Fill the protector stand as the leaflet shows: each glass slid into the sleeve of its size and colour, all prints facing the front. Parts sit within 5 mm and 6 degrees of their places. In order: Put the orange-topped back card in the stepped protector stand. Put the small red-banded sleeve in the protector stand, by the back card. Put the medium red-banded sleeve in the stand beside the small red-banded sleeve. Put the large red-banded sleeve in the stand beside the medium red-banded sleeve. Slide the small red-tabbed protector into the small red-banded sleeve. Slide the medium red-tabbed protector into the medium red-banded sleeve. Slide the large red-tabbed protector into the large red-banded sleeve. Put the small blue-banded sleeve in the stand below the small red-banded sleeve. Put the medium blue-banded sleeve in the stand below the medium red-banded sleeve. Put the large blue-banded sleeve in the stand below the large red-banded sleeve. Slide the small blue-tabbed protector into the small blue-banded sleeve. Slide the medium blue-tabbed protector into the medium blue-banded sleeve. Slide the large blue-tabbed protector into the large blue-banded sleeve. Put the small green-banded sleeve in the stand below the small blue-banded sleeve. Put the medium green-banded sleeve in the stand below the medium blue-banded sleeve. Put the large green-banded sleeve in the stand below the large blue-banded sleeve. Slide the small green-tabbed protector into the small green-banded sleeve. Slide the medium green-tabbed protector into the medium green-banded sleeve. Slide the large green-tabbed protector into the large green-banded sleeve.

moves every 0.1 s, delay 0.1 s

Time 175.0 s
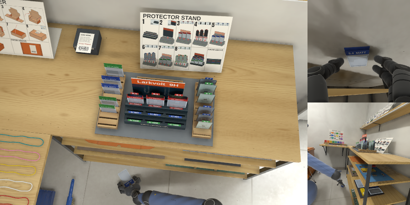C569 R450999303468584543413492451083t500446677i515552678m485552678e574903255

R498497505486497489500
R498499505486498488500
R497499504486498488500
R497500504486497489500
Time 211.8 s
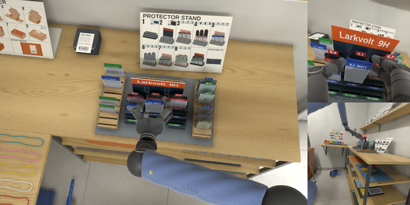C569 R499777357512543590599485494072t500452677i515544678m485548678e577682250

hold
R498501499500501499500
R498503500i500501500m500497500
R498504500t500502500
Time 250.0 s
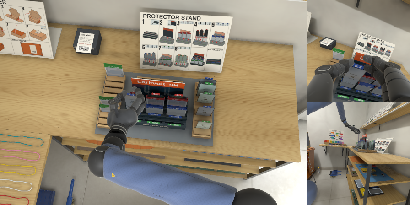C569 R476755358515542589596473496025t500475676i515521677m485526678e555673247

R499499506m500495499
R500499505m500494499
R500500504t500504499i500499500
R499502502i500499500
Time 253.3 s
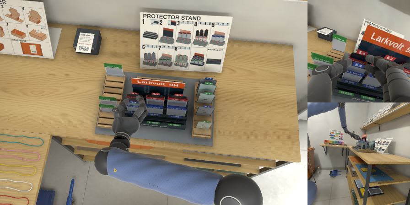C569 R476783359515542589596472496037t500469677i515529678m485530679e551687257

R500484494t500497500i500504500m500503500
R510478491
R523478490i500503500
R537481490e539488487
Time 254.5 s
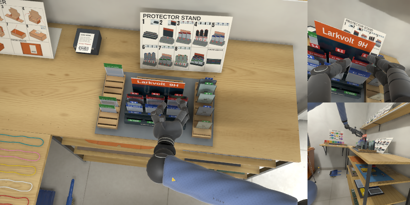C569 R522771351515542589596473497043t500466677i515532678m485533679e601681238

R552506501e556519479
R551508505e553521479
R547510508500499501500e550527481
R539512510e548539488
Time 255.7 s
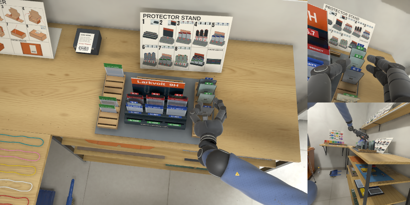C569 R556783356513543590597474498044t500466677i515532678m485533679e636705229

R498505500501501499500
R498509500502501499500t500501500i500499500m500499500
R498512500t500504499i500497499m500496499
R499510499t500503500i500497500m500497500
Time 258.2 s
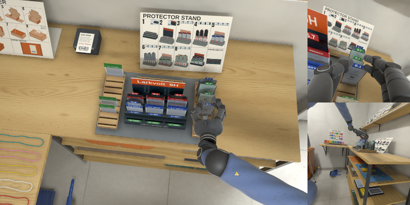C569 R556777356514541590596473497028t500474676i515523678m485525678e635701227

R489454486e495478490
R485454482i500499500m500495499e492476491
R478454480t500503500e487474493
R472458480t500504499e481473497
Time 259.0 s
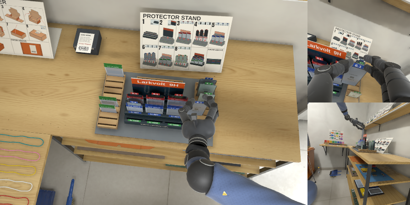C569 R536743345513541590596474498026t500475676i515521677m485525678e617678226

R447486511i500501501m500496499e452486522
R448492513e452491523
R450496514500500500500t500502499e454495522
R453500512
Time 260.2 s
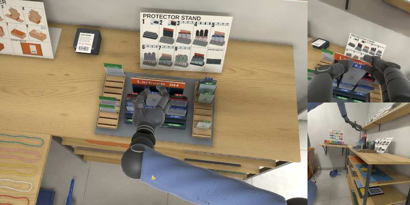C569 R498744355514542590596474497027t500474676i515522678m485525679e582674242

R497502499500501499500e493497500
R496505499e486493499
R496507499500501499500e487493498
R498507499e492495499
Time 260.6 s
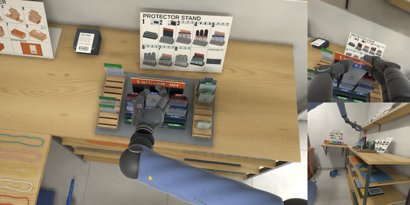C569 R498746355515542590596473496027t500474676i515522678m485525679e578671241

R500505501
R500501503
R500500505
R499499506
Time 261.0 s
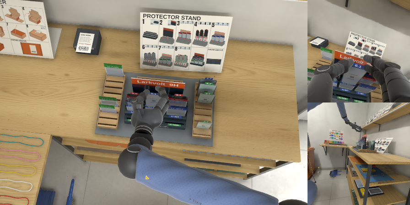C569 R498748356516542589596473496027t500474676i515522678m485525679e577671241

R499499505
R499499504
R499502502
R499504500
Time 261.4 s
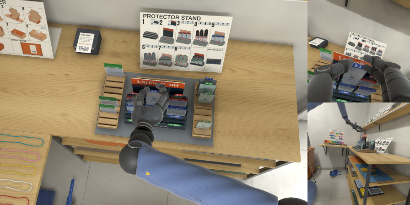C569 R498749359516542589596473496027t500474676i515522678m485525679e577672242

R499505498
R499504497
hold
hold
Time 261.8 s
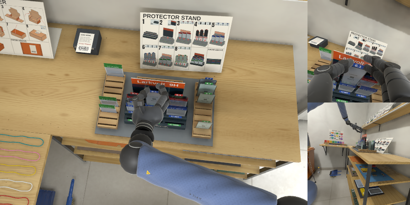C569 R498751358516542589596473496027t500474676i515522678m485525679e577673243

hold
R498504498
R498510498
R498520497
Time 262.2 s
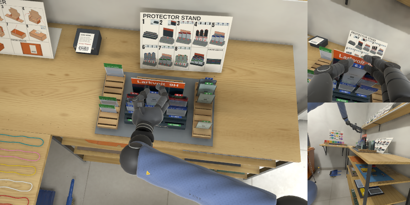C569 R498753358516542589596473496027t500474676i515522678m485525679e577674243

R499527497
R499534497e495515512
R499538497
R498536497
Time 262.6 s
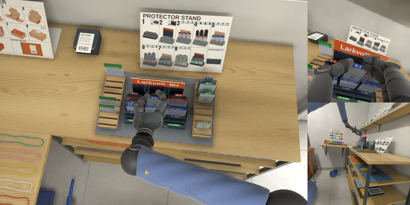C569 R498768357516542589596473496027t500474676i515522678m485525679e574679248

R499533498
R500524498
R499514498t500502500
R499505498t500501500m500499500
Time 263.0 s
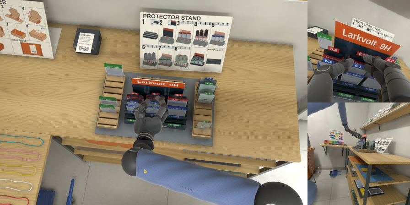C569 R498779357516542589596473496027t500474676i515522678m485525679e573685252

Rt500499500i500501500m500501500
Rt500498500i500503500m500502500
Rt500496500i500504500m500504500
Ri500504500
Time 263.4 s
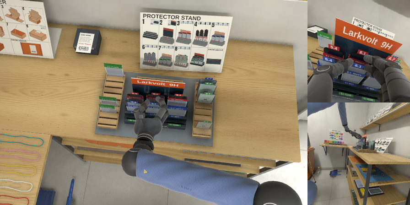C569 R498779357516542589596473496031t500472677i515524678m485527679e573685252

Rt500498500i500505500
hold
Rm500500499
hold
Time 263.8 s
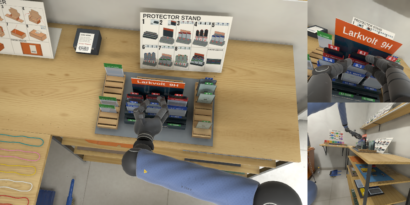C569 R498779357516542589596473496037t500470677i515529678m485529678e573685252

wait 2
R498492496
R500484494t500496500i500503500m500503500
R510477493
R522474494i500503500m500503500e526488485
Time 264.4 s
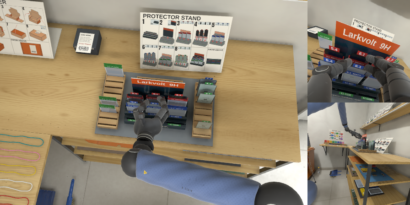C569 R499775356516542589596472496040t500468677i515530678m485530678e576682250

R535474495
R543476497
R548481500
R549484503e553505477
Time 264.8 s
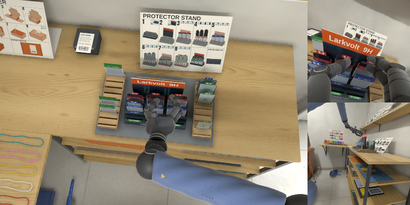C569 R515765354516542589596473496044t500466677i515532678m485532678e594679241

R550488508500499500500e552510478
R550492513e550515481
R547499520e544520487
R543505527e536524492
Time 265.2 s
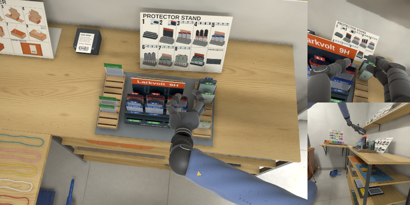C569 R536762359515542589596473497044t500466677i515533678m485533678e614684232

R537510533e529528499
R532514537e529541507
R526518539501499501500e522542511
R523521539
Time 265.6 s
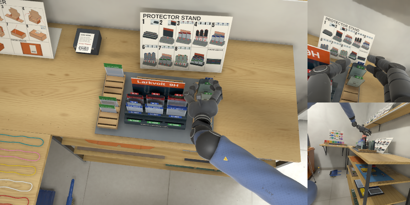C569 R552767374515543589596473497044t500466677i515533678m485533678e624697234

R516520534
R509519526
R503516514
R500513503
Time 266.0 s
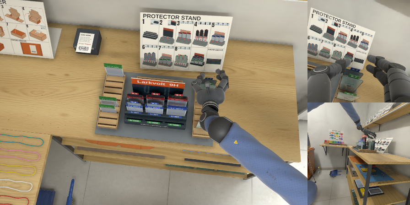C569 R559777388514543589596474497044t500466677i515533678m485533678e624704238

R498507499
R498502498
hold
hold
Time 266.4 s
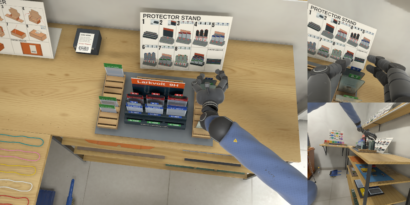C569 R559780388514542590596474498044t500466677i515533678m485533678e625706239

R498504500
R498510501501500500500t500503500i500497500m500497500
R498512501i500498500m500498500
R498509499t500503500i500497500m500497500
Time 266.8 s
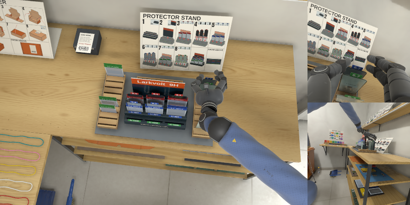C569 R559784389514542590596474497040t500468677i515531678m485531678e624708240

R498504498t500503500
Rt500501500i500501500m500501500
Ri500499500m500499500
Rt500504500i500496500m500496500
Rt500505500
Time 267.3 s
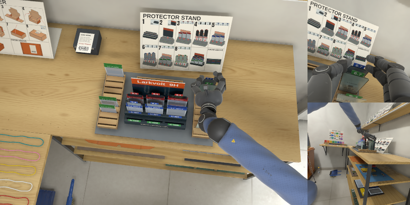C569 R559785388514541590596474497037t500470677i515530678m485530678e625708240

Ri500495500m500495500
Rt500501500i500499500m500499500
Rt500503499i500498499m500497499
hold
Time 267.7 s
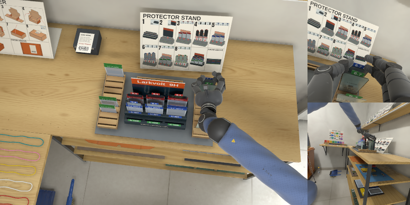C569 R559785388514541590596474497029t500474677i515525678m485526678e625708240

Rt500505499i500498500m500496499
Rt500504499i500498500
hold
Rm500495499
Rt500504499i500499500
R499497499
R499491499i500499500
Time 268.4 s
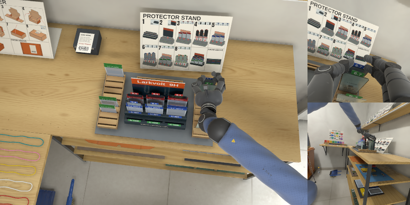C569 R559785388514541590596474497026t500476676i515522677m485526678e625708240

R499482499i500499500m500494499
R499473499
R499466499e498487495
R498457500m500495499e496483494
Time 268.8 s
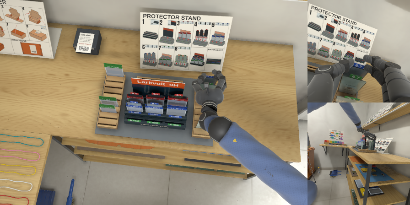C569 R559777389514541590596474497025t500476676i515521677m485526678e624704238

R496451501t500503499e494482494
R494446501i500501500e493481494
R494445499e492480494
R492445494t500502499e492479492
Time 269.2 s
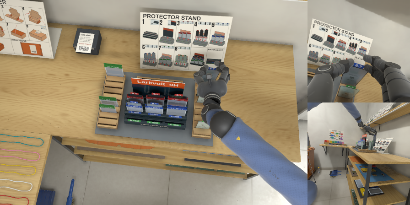C569 R557757389513541590597474498026t500476676i515522677m485526678e622695235

R489447489
R486449482
R484454475t500504499i500499500
R481460467499500500500t500505499m500494498
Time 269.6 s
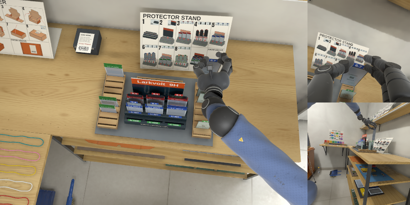C569 R553735384513541590597474498026t500475676i515522677m485526678e619685229

R478467461e496478485
R474475458i500499500
R470484458t500504499
R467495461t500503499m500495499
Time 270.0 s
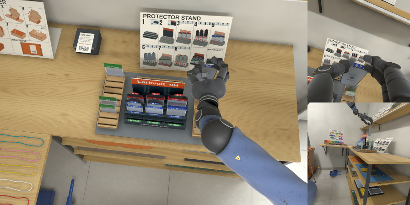C569 R544722368513542590597474498025t500476676i515521677m485526678e617676223

R464504465i500501500
R464515473t500502500m500496499e480490506
R467523480
R471526488
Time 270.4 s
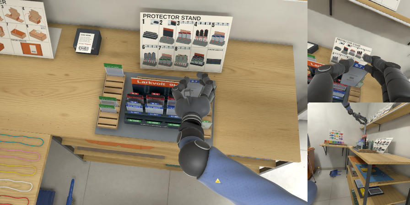C569 R530726354513542590597474498026t500475677i515522677m485526678e609671224

R478527493t500502499i500501500
R488522497
R496515497t500501499m500497499
R499507497499500500500t500502499m500496499
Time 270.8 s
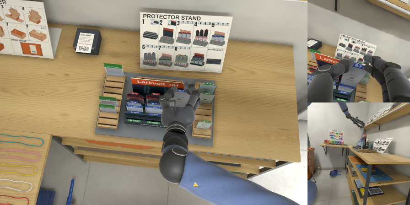C569 R523736352514542590596474497027t500475677i515523677m485526678e605673229

Rt500504499i500499500m500495499
Rt500505499i500498500m500494499
Rt500506499
R498499499t500505499m500494498
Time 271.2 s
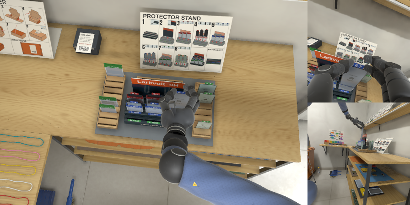C569 R523738352514543589597474498026t500476676i515522677m485526679e605673229

R497501499500500498500t500503499m500495498
R495504499500500497500t500502499i500501500
R496505499t500501500i500502501m500496499
R498505500
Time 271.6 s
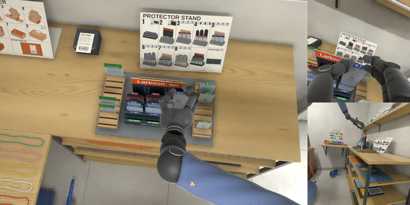C569 R521739352515542589596471498026t500475677i515521677m485526678e603673231

R500503501i500502500
R500501503
R500500505t500502499i500501500m500497499
R499499506
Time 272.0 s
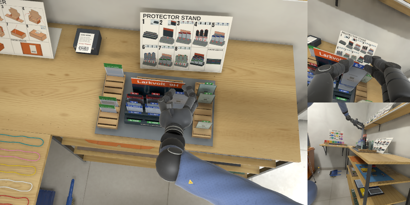C569 R522741354515542589596472498027t500475677i515523678m485526678e603674232

R499499506e499502502
R499499504t500503499i500499500m500496499e499502502
R499501502t500504499
R499504500m500495499
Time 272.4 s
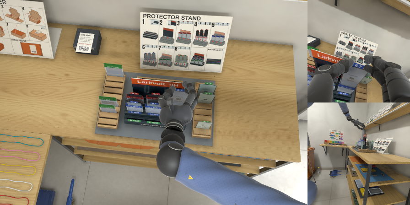C569 R522741356515542589596471498027t500475677i515523678m485526678e602674232

R499505498i500499500
R499504497m500496499
R499502498t500503499
Rt500502499
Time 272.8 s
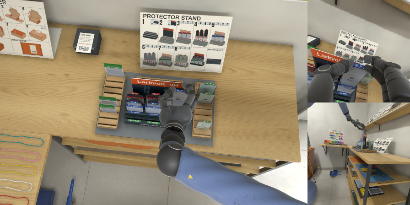C569 R522744356515542589596472498026t500475677i515522678m485526678e602675233

Ri500501500
Rm500497499
R499499498m500496499
R499504498t500503499i500499500
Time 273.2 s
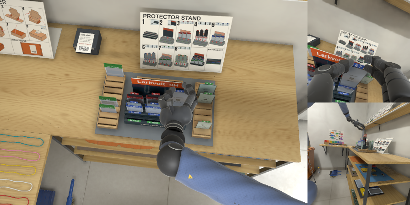C569 R522744356515542589596471498027t500475676i515523678m485526678e602675233

R499511497t500504499m500495499
R499522496
R499531496
R499538497e498516514
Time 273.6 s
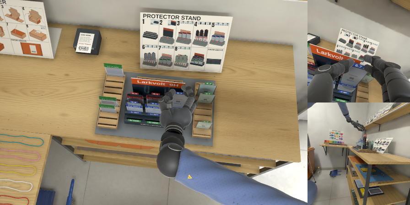C569 R522751355515542589596471498026t500476676i515522678m485526678e602679236

R498541497t500503500
R498540497t500502500m500496499
R498537498i500501500
R499527498t500502499
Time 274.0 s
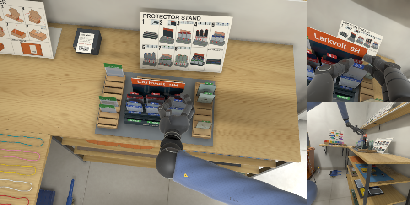C569 R522769355515542589596471498026t500475677i515522678m485526678e601686242

R499517498t500501499m500497499
R499507498t500501500m500499500
Rt500499500m500501500
Rt500498500i500502500m500503500
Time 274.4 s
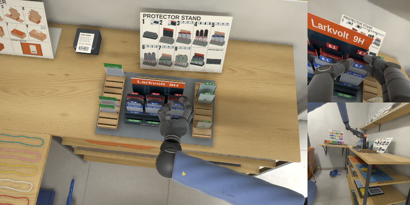C569 R522776354515542589596471498027t500475677i515523678m485526678e601688244

Rt500497500i500503500m500504500
Rt500496500i500505500m500505500
Rt500496500i500505500m500502500
Rm500499500
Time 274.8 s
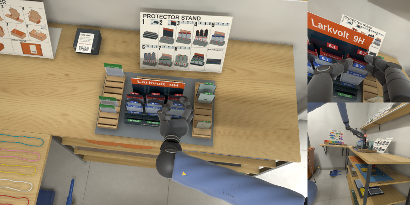C569 R522776354515542589596471498035t500471677i515526678m485531679e601688244

hold
hold
R498491496e499496497
R496484494t500496500i500504501m500503500
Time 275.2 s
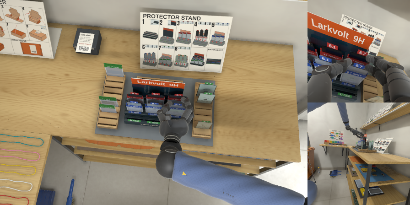C569 R522775354515542589596471498038t500469677i515529678m485530678e601687243

R483480494t500488500i500513501m500512500
R469482497500501501500t500480500i500520500m500520500
R455487501500501502500t500482500i500518500m500518500
R447492503501501502500i500512499e454495516
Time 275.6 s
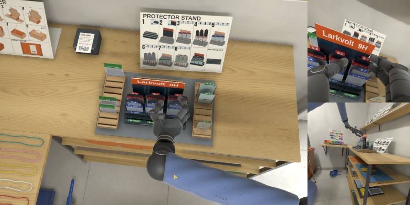C569 R511768353514542589596473497072t500451677i515546679m485546679e591683245

R446496503501501502500e450497516
R445498503501501502500e450500516
R446501503500501503500e452505516
R445504504e452508516
